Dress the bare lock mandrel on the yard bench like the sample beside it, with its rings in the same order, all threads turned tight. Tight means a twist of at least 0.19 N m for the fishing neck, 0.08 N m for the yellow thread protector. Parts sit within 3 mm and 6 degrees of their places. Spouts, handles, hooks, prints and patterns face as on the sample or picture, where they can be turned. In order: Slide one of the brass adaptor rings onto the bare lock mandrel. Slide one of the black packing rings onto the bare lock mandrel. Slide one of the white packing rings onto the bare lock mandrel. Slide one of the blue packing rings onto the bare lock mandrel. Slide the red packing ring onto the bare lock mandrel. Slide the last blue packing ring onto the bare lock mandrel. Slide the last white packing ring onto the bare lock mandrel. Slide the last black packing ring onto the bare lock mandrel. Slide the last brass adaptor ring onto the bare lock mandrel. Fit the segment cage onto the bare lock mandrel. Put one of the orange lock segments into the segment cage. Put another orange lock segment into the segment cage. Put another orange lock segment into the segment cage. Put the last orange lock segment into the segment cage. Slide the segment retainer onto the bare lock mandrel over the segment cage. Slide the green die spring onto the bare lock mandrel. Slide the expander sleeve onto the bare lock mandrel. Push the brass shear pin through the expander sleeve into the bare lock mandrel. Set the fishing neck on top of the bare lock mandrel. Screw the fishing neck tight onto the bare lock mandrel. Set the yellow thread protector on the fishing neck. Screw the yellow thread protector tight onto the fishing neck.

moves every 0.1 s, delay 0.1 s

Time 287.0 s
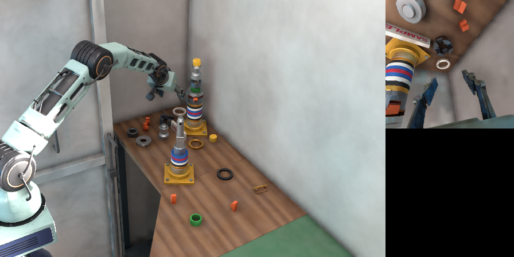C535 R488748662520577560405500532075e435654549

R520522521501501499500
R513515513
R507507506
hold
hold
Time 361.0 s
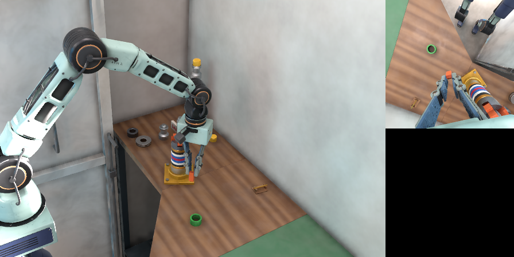C535 R511742543500600499408500538014e439630514

R512475521500531499500
R505475524500532500500
R499475527500532500500
R494475530500531499500
R489475531500531499500
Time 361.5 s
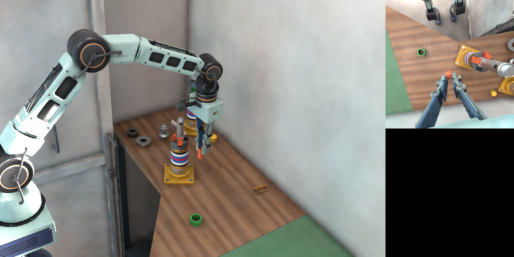C535 R516728555500600500446500584014e439633521

R486477531500531500500
R486483528500528500500
R488497519500519500500
R490508509500510500500
R494508502
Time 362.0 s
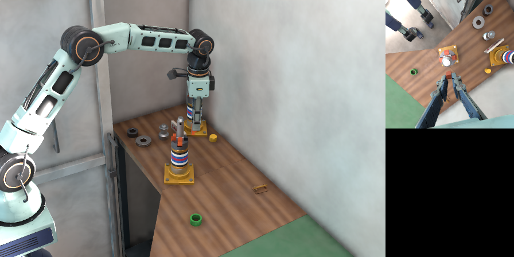C535 R510718571501600499494501600014e434634529

hold
R500500500
hold
hold
hold
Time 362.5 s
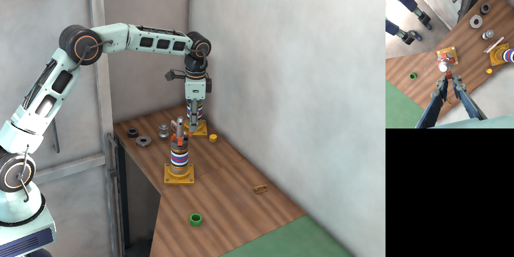C535 R508720571500600499497501600014e433633529

hold
R499501500
R497502499501500501500
R496503499
R497503499500501501500
R496503500
R496504500
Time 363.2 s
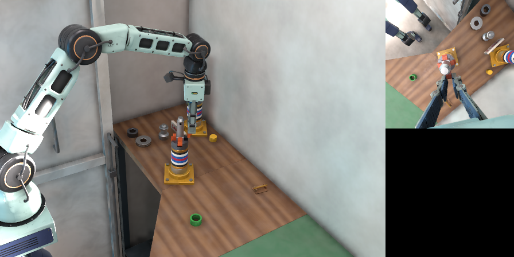C535 R507721571499600500497500600014e433633529

R496504499
R496504499
R497504499500501501500
R498504500
R500505500
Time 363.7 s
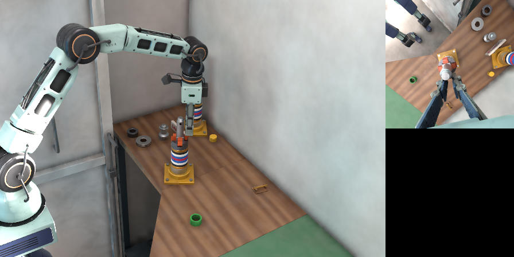C535 R505724571499600500499500600014e432632529

R500505500
R500505500
R500505500
R500505500
R500506500
